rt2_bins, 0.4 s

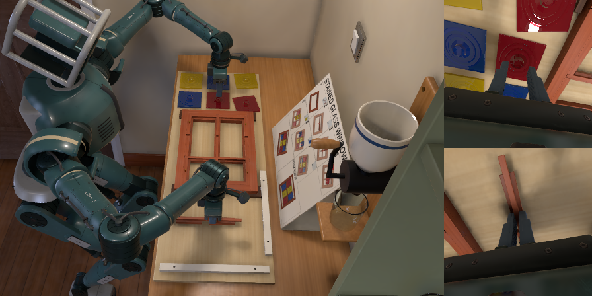R 448 -240 38, 0 0 -100, 0 -100 0, 7. L 459 301 66, 0 0 -100, 0 -100 0, 32. Base. Camera 438 -934 1118, 2 67 -74, 100 1 4

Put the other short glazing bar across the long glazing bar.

0 130 143 164 128 129 128 255 128 128 128 128 128 128 180 128 128 128
